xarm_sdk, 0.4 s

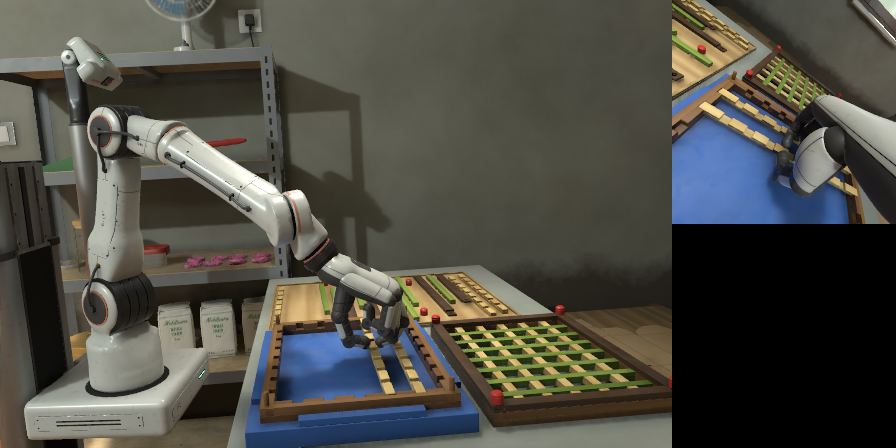R 595 -147 806, 2 3 -100, 100 8 2, 0, tips 24 52 155, 26 81 157, 9 64 89, -15 61 80, -32 60 73. Base. Camera 593 -1077 1171, -6 99 -14, 100 5 -6
arm.set_servo_cartesian([594.6, -146.9, 805.8, 178.9, -1.8, 94.8])
arm.set_gripper_position(0)
arm.move_thumb(24.3, 51.8, 154.8)
arm.move_index(25.6, 81.2, 157.1)
arm.move_middle(9.1, 63.7, 89.4)
arm.move_ring(-14.8, 60.9, 79.7)
arm.move_little(-31.7, 59.7, 72.6)
base.move(0.0, 0.0, 0.0)

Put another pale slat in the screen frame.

arm.set_servo_cartesian([595.5, -147.3, 803.1, 180.5, -1.3, 94.4])
arm.move_thumb(24.3, 50.8, 154.8)
arm.move_index(25.6, 81.1, 157.1)
arm.move_middle(9.0, 63.9, 89.6)
arm.move_ring(-15.0, 61.3, 79.1)
arm.move_little(-30.9, 59.1, 73.0)
base.move(0.0, -0.1, 0.0)
